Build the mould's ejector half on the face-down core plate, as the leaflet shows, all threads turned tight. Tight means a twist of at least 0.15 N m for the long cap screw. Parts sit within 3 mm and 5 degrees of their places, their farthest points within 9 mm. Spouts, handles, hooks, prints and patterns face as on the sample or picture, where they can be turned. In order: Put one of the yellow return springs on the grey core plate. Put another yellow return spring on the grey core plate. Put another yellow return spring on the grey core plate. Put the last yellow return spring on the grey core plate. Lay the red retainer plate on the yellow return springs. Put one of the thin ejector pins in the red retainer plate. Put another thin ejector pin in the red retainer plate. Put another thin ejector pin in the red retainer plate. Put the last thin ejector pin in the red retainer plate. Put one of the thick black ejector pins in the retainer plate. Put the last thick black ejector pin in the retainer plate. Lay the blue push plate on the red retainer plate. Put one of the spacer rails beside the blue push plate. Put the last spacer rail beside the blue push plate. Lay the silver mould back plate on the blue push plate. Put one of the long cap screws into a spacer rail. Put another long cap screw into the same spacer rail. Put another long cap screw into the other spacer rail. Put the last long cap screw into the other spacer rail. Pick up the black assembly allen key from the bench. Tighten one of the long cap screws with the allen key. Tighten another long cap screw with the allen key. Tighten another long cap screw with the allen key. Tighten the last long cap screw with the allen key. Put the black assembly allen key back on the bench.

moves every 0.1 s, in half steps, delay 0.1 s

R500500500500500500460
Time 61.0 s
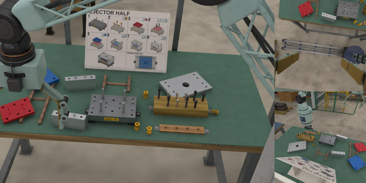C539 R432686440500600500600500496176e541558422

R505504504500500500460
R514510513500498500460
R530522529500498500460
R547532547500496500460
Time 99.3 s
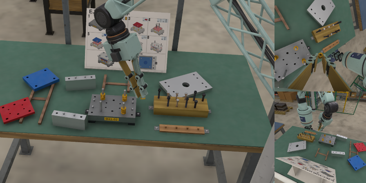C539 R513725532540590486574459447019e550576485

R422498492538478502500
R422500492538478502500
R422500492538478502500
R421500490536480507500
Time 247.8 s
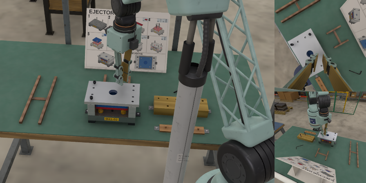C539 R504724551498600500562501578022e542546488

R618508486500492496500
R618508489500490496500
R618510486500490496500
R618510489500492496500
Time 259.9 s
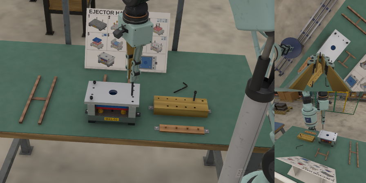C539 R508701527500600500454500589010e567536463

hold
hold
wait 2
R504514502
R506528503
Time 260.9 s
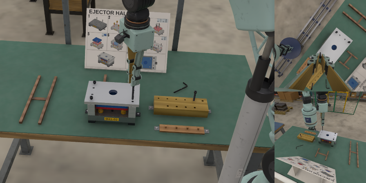C539 R510708528500600500454500589010e565539467

R499510498
R499508498
hold
hold
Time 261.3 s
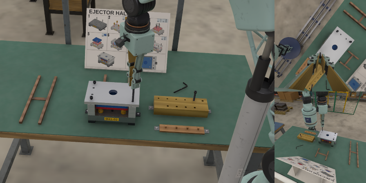C539 R510711528500600500454500589010e564540468

hold
hold
hold
R500514500
R500528500
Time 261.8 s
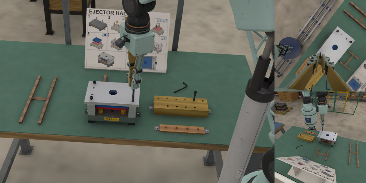C539 R510711528500600500454500589010e564540468

R498550501
R500560500
R500564500
R500556500
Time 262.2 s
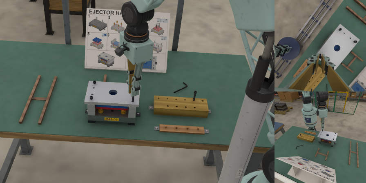C539 R510721528500600500454500589010e560544473

R500538500
R500524500501504502500
R500510500500534500500
R500508500499566498500
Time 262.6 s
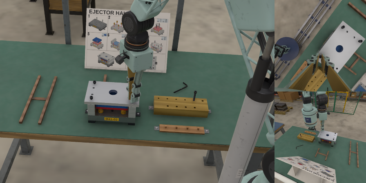C539 R510728528499600500461499592010e556547477

R500508500499584498500
R500508500501586502500
R499508503499588503500
R499506503498588501500
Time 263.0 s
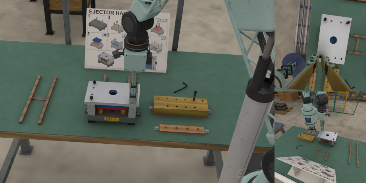C539 R510728528499600500520500598010e556547477

R499504503499588498500
R499504503502584499500
R499504503500556500500
R499504503500524500500
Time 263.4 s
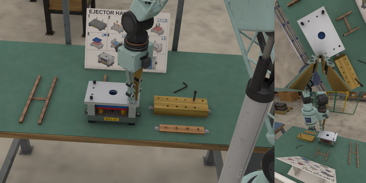C539 R510728528500600500568500573010e556547477

hold
hold
R500500500500500500500
hold
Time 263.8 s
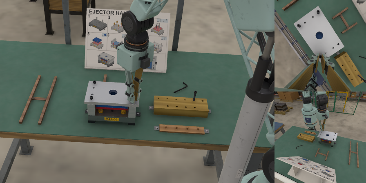C539 R510728528500600500570500572010e556547477

hold
hold
R500500500500500500511
R499502503
hold
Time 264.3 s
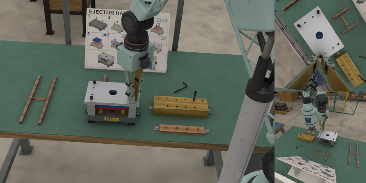C539 R510728528500600500570500572011e556547477

hold
hold
hold
hold
R500490500
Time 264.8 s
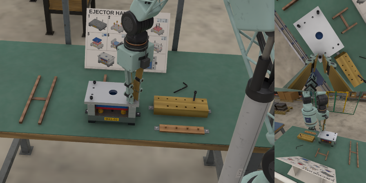C539 R510728528500600500570500572022e556548477

R500478500
R508468502
R518470508500498500500
R543482519500496500500
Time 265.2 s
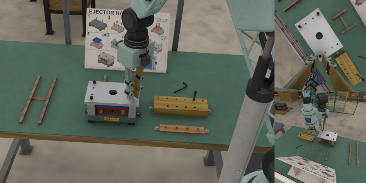C539 R511724528500600500570500572022e559545475

R569500528500494500500
R591514538500492500500
R603518543500492500500
R605518544501492497500
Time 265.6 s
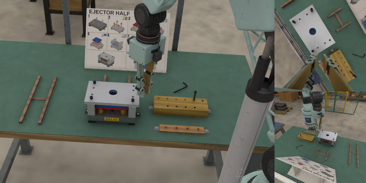C539 R525724534499600500566501575022e568544480

R608520545501492497500
R605520544501492497500
R608518545502492496500
R608518545502490496500
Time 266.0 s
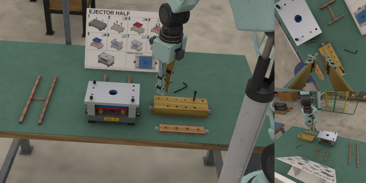C539 R544727542498600499562502578022e577544486

R608518545502490496500
R605518544502492496500
R599518541502492496500
R579522534502494495500
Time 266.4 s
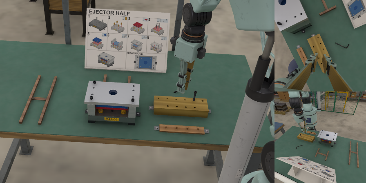C539 R566731551498600499557502582022e588546494

R559530526502494495500
R533530514
R515524506502498496500
R503514501
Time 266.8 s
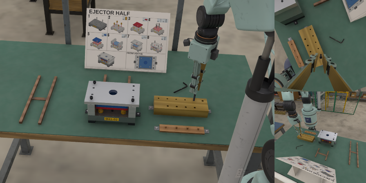C539 R580737557499600499554501584022e595550501

hold
R500502500
hold
R498502501500500500478
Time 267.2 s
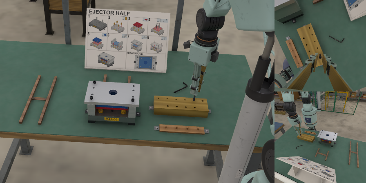C539 R580738557500600500553500585022e594550502

R500500500
R500500500
hold
hold
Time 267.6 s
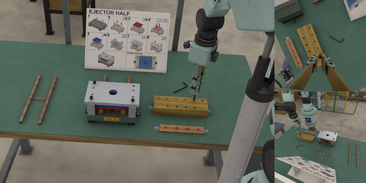C539 R580738557500600500553500585011e594550502

hold
R500500500
R500494500
R500482500
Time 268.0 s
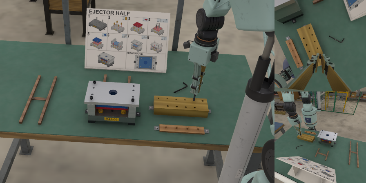C539 R580738557500600500553500585010e594550501

R500462500
R500442500
R495424498500490500500
R488414500499476498500
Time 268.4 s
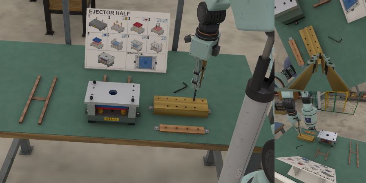C539 R579727557499600501551500586010e596544493

R469412499499466498500
R446418498497462499500
R420438497497462499500
R403458495498460501500
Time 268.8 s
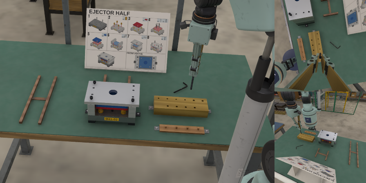C539 R569710556501600500528500596010e594538482

R393476494498460501500
R390482493499460503500
R389486494500460504500
R390488493500460504500
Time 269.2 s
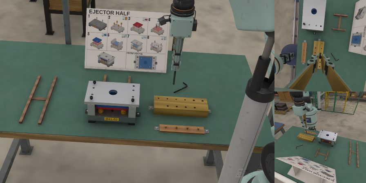C539 R548706555502600500501500600010e583539479

R389486494499460503500
R389488494499460503500
R393488494498462504500
R400488494498464505500
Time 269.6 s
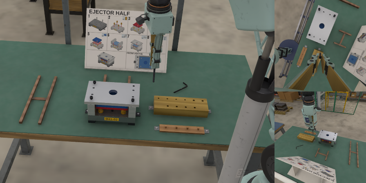C539 R526703554502600500473500596010e573541478

R415490495500470504500
R432494497500476504500
R451494498500482504500
R469496499499488503500
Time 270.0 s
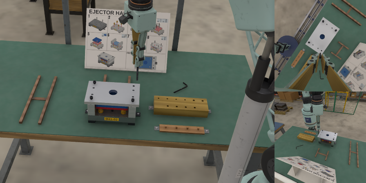C539 R511701553501600500456500590010e566544478

R484500500
R494500501
hold
hold
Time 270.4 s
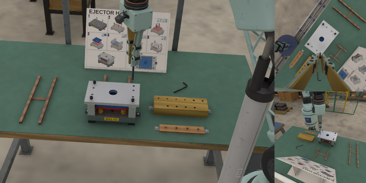C539 R509701553500600500454500589010e565544478

hold
hold
hold
R503514501500498500500
R505526502
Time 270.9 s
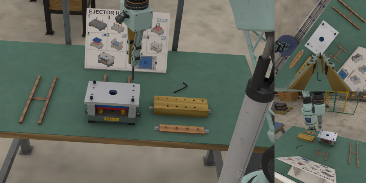C539 R509701553500600500454500589010e565544479

R507536505
R507534505
R505528504
R502518499
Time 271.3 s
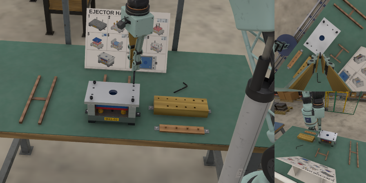C539 R511708554500600500453500588010e563547482

R499510498
R500508500
R500506500
hold
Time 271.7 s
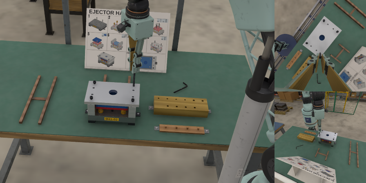C539 R511710554500600500453500588010e563547483

hold
hold
R500512500
R500528500
R500550500
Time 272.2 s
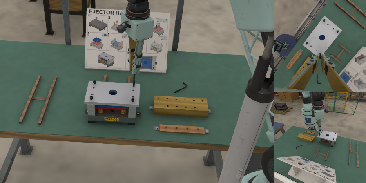C539 R511713554500600500453500588010e562549484

R500562500
R500564500
R500556500
R500538500
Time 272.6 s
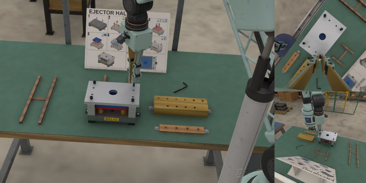C539 R511725554500600499453501588010e558554490

R500524500501506502500
R500510500500534500500
R498504501500566500500
R498504501500584500500
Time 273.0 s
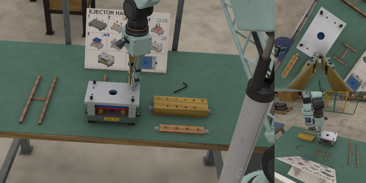C539 R511728554500600500474500597010e557555491

R500502500500588500500
R500502500500588500500
R500502500500588500500
R500500500500588500500
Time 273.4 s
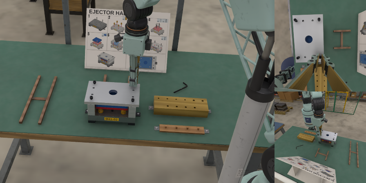C539 R511728554500600500535500594010e557555491

R500500500500584500500
R499500498500556500500
R499498498500524500500
hold
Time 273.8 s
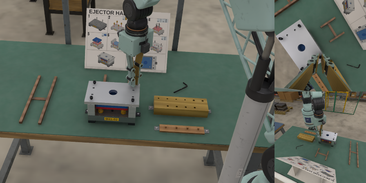C539 R511728554500600500570500571010e557555490

hold
R499500498500498500511
hold
R499498498
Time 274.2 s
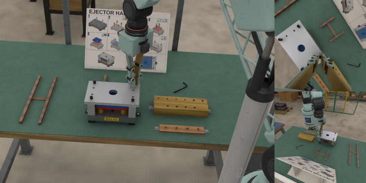C539 R511728554500600500570499571011e557555491

hold
hold
hold
R500498500
R500486500
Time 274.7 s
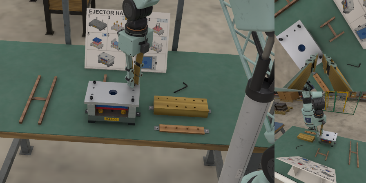C539 R510728554500600500570500572022e557555490

R500474500
R500470500
R500474500
R500486500
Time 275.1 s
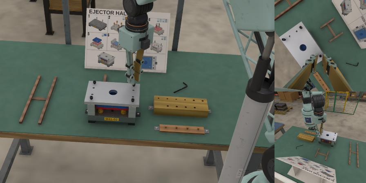C539 R510723554500600500570500572022e559553488

hold
hold
hold
hold
